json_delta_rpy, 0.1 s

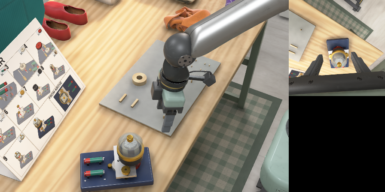R 409 287 231, 11 8 -99, -59 81 0, 70. Base. Camera 121 909 1027, 33 -60 -73, -87 -49 0

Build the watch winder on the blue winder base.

{"done": true}
